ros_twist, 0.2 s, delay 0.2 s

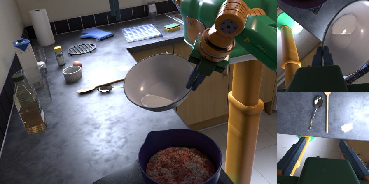R 345 -261 305, 0 0 -100, 0 -100 0, 80. L 264 233 209, 10 -52 -85, 80 -47 38, 3. Camera 529 766 542, -19 -85 -50, -95 29 -12

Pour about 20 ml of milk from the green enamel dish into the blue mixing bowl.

right_twist: {linear: {x: 0.000, y: 0.000, z: 0.000}, angular: {x: 0.00, y: 0.00, z: 0.00}}
right_gripper: {position: 0.080}
left_twist: {linear: {x: -0.034, y: 0.075, z: 0.013}, angular: {x: -0.35, y: 0.24, z: 0.40}}
left_gripper: {position: 0.000}
